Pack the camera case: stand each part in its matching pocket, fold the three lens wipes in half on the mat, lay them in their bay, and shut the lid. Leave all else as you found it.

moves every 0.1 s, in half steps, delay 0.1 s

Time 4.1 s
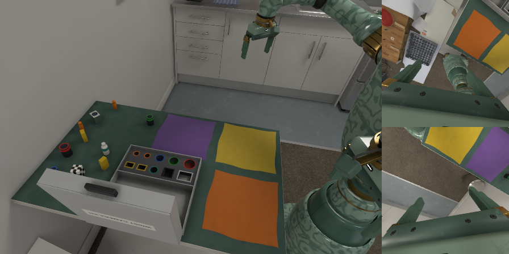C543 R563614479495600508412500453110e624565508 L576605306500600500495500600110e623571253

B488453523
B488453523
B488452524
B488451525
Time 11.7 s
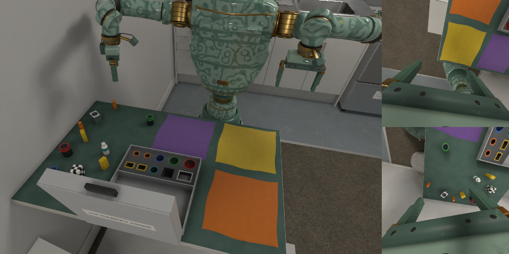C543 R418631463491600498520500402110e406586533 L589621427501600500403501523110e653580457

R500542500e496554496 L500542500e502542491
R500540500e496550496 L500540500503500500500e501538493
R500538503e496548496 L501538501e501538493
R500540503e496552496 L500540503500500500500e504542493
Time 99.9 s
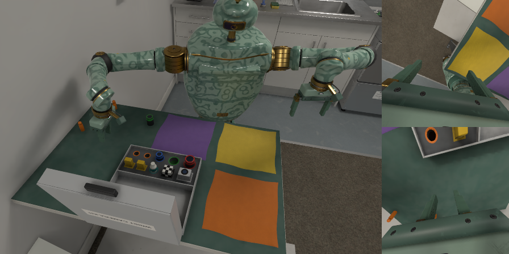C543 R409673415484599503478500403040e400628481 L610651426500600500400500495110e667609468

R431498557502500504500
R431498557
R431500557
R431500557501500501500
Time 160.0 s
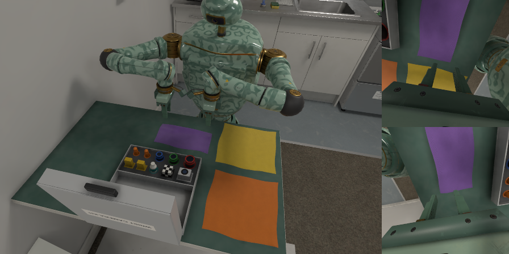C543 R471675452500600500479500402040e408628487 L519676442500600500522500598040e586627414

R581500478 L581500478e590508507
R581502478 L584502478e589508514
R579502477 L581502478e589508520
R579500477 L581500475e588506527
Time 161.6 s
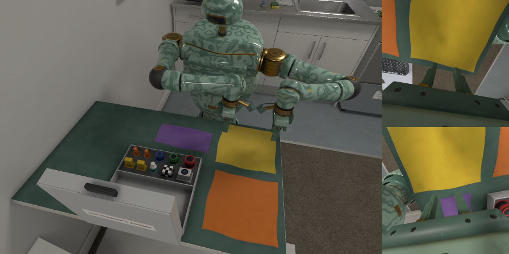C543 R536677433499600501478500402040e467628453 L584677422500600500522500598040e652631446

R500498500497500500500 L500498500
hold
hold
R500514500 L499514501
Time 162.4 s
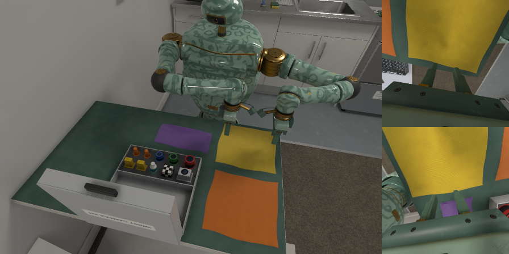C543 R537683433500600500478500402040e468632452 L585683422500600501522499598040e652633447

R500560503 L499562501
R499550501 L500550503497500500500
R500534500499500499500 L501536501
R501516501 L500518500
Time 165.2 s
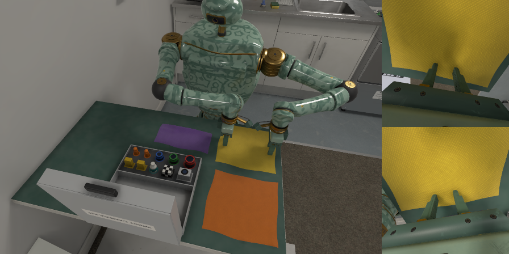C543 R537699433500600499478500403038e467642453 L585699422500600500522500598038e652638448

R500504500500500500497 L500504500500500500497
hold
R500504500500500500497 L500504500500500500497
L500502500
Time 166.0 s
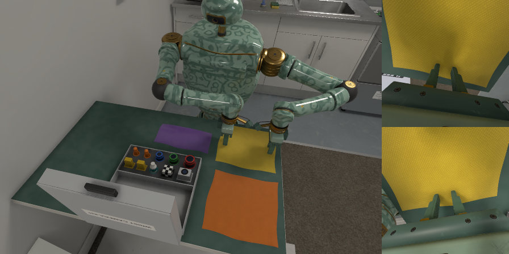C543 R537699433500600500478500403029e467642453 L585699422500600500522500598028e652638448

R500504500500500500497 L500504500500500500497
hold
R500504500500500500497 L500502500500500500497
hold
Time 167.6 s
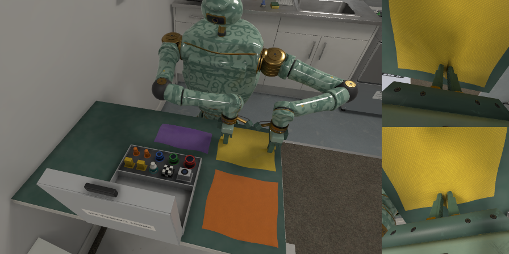C543 R537699433501600499478500403012e467642453 L585699422499600499521501598011e652638448

R497504500500500500497 L501504499499500499497
hold
hold
R497506500 L501504499501500499500
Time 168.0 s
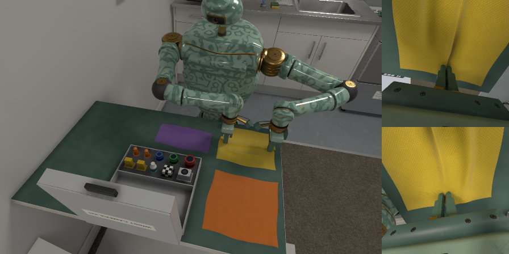C543 R537699433501600499478500402006e467642453 L584699422499600499521501598003e652638448

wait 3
R497504500
hold
hold
R497506500501500501497 L503502500499500499497
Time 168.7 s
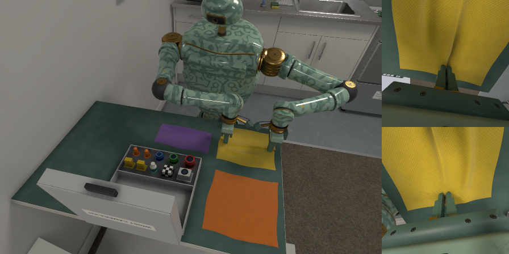C543 R537699433501600500478500402006e467642453 L584699422500600500522500598003e652638448

hold
R497504500 L501504499
hold
hold
R499506501500502500497
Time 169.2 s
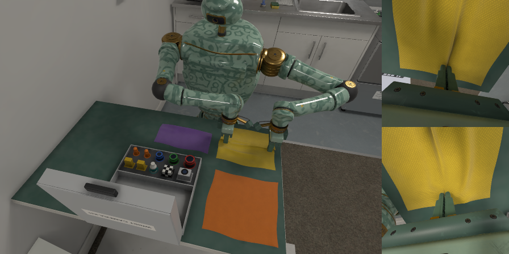C543 R537699433501600500478500402002e467642453 L585699422500600500522500598002e652638448

hold
R499506501501500501500
hold
hold
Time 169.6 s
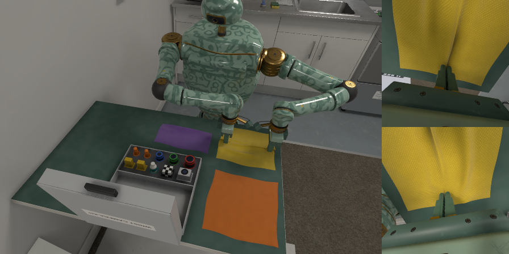C543 R537699433501600500478500403002e467642453 L584699422500600500522500598002e652638448

R497496500 L500494497
R497484497 L500482494
R497470492500500503500 L497468492
R498460490 L497460492501502499500
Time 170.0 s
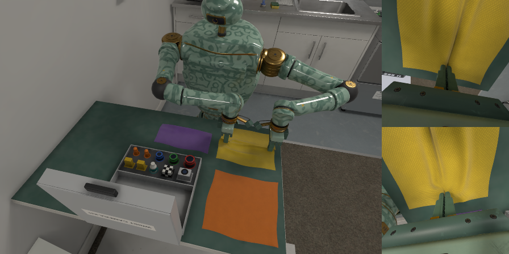C543 R537695432500600500478500402002e468640453 L584695421500600500522501598002e652637447

R499462492 L497464492
R498472496501500501500 L498474493
R499486499 L500486497
hold
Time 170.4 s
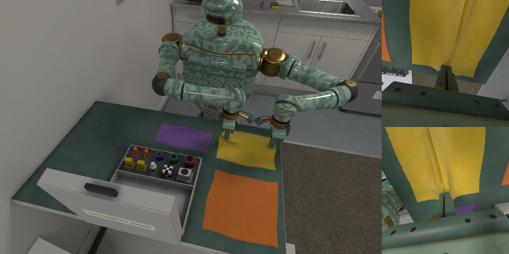C543 R537689431500600500478500402002e468636453 L584690420500600500522500597002e651636446

hold
L500500500
R500498500 L499498499
R498492493 L498490493
R496482486 L496480486
R496470478 L493470478
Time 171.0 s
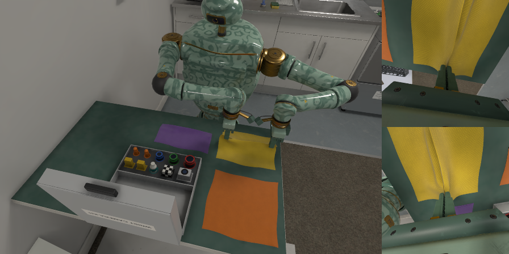C543 R537689430500600500478500402002e468635453 L583689419500600500522500597002e651636445

R494460468 L491462471
R492458466 L491460468499500501500
R492460466497500500500 L491460468
R492460464 L491460465
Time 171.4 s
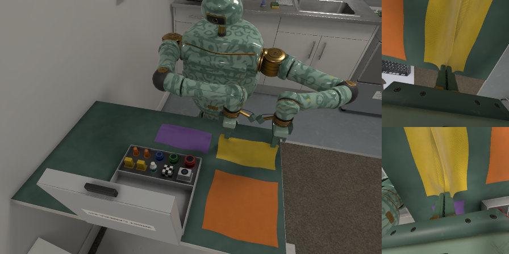C543 R536681424500600501478501402002e470629452 L582681413500600500522500597002e648634442

R493462462 L489462464
R490466459497500500500 L489466461497498500500
R489468458 L490468459
R490468457494500500500 L490468457496500502500
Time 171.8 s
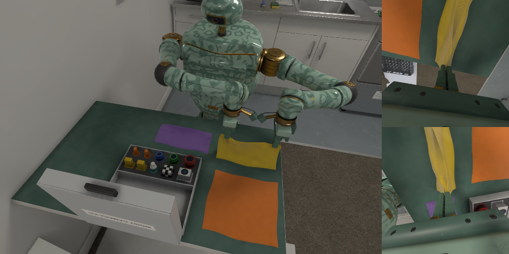C543 R534673415499600499478499402002e472622453 L580673405500600499522501598002e643632437

R492470455 L489472455494500500500
R490476454496500502500 L490476454
R487480451496502502500 L490480454494500500500
R488488450494500500500 L489486453
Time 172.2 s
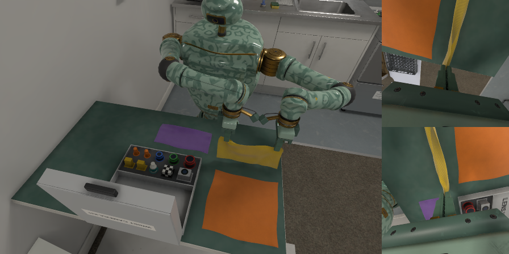C543 R532667405499600497478497402002e477618453 L577667395499600497522503598002e638630432

R488492450494500500500 L490492451494500500500
R490496457494500500500 L492496458
R494496471496500502500 L494498471496500502500
R496498486 L496498486
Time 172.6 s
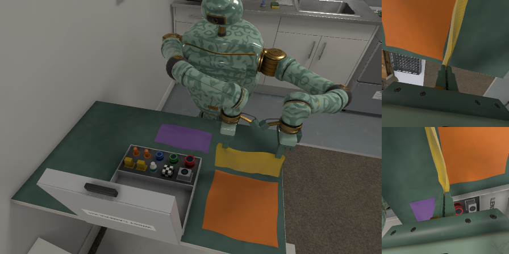C543 R529665395499600494478494403002e484617454 L575665384499600494522506597002e633630428

hold
hold
hold
hold
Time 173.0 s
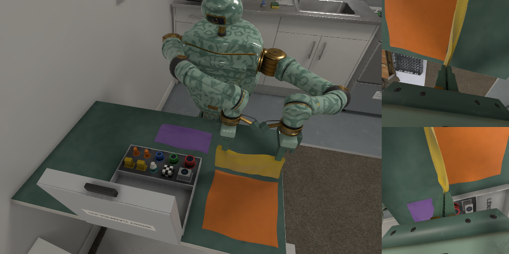C543 R529665393498600493478493403002e487617454 L575665382498600493522507597002e632631427

hold
hold
hold
hold
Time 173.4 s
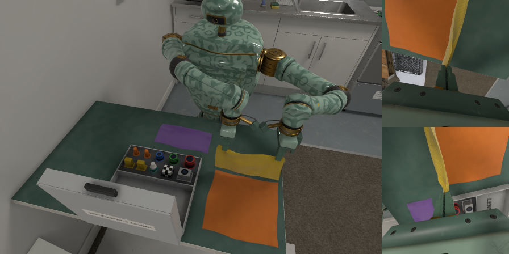C543 R529665393498600493478493403002e487617454 L575665383498600493522507597002e632631427

hold
hold
hold
hold
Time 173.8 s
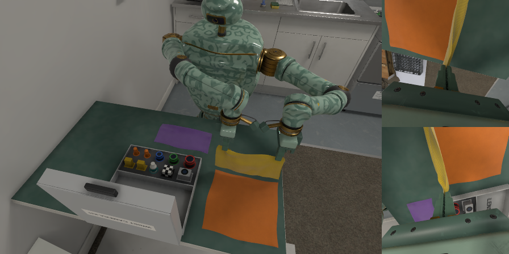C543 R529665393498600493478493403002e487617454 L575665383498600493522507597002e632631427

hold
hold
hold
hold
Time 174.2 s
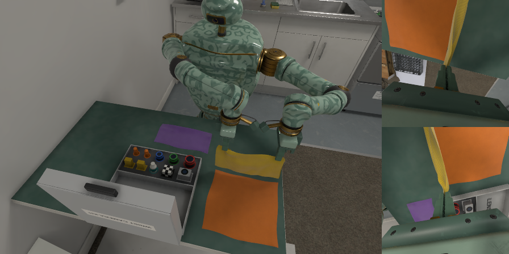C543 R529665393498600493478493403002e487617454 L575665382498600493522507597002e632631427

hold
R502502507 L502502507
R504508514497500500500 L502508513497500500500
R504514522 L504514520
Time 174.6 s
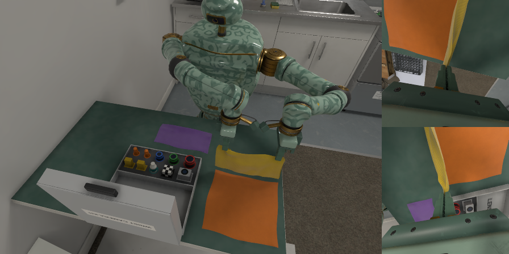C543 R529665394498600493478493403002e486617454 L575666383498600493522507597002e632631427

R506518527497500500500e464516495 L506516527497500500500
R506518529497500500500e467520495 L506520529
R506520529497500500500 L506520529497502500500
R505522528 L506520527
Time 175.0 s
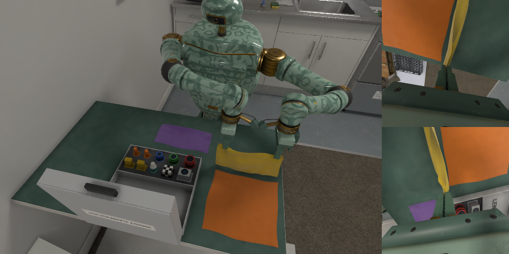C543 R530669399498599490478490403002e479620453 L576670389498600491522510597002e636633430

R507522528499500501500 L506522527499500501500
R506522527 L506524527499500501500
R506524527497500500500 L506522527497500500500
R506524527 L506522527
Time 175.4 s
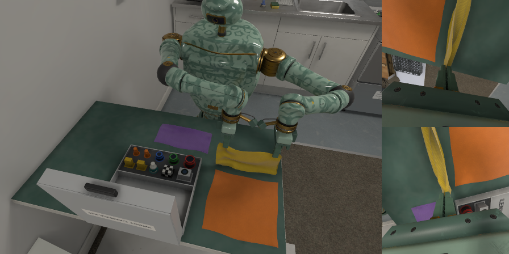C543 R532675405497599489478488403002e474623453 L577675394497599489522512597002e640635434

R504524525 L506524527
R506524527 L507524525499500501500
R506522527499500501500 L507524525
R506522527497500500500 L504522525497500500500
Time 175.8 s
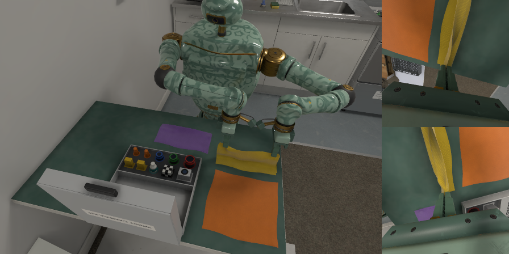C543 R533680410497599488478487403002e471627452 L579681400497599487522513597002e644636438

R504524525 L504524525
R504524525 L504524525
R506524527499500501500 L507524525499500501500
R506524527 L507524525
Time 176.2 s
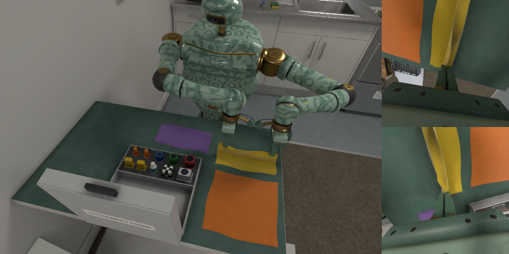C543 R534686415497599486478486403002e469630452 L580686405497599486522514597002e647637441

R506524527 L506524527
R506524524 L506524527
R506524524 L504524525499500499500
R506524527497500500500 L506524524
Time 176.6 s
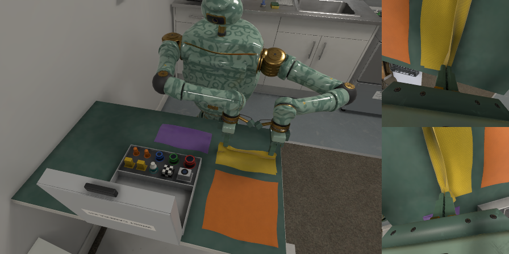C543 R535691421497599486478486404002e469633452 L581692410497599486522515596002e650638445

R504524525 L506524524
R504520520 L506518521499500501500
R502514515 L505514515
R502506510
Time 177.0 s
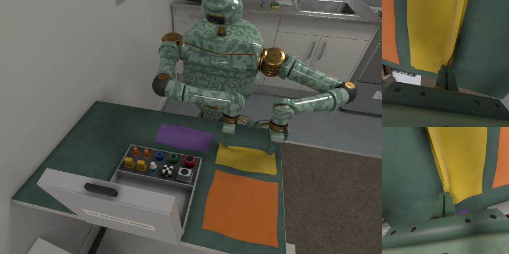C543 R537696425497599485478484404002e468637453 L582696415496599485522516596002e652639448

L500502503
L499500501
hold
L500498503
R501500508503500500500 L502498510504500498500
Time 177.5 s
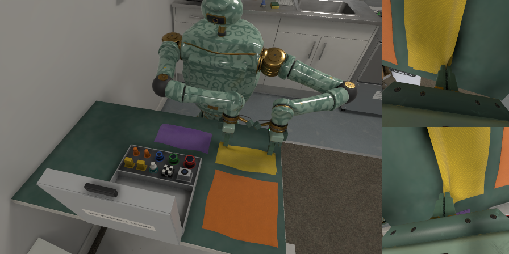C543 R537696426497599485478484404002e468637453 L582697416496599485522516596002e652639448

R501498514506500500500 L504498514507500498500
R501498511506498500500 L504500511
hold
hold
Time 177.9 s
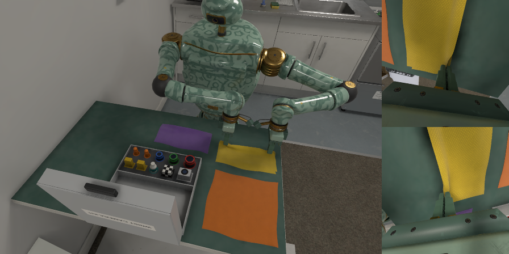C543 R537696428497599488479487403002e468637453 L583697418497599488522513597002e652638448

hold
R500500503500500500516 L501500501501500499516
hold
hold
hold
